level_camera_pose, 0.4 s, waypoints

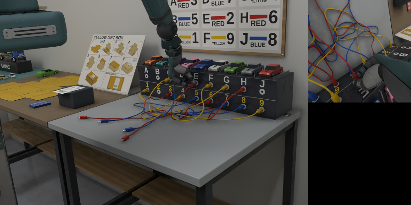R 124 310 1283, 74 68 -5, -55 64 53, 1, tips 15 36 124, 16 59 126, 6 44 67. Base. Camera 407, -2 28 96, 100 7 0
R531577571574568495445564553001t500500500i500500500m500500500 B500500500

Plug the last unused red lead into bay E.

R529578569574567495445565553000t500506499i501494498m500500499
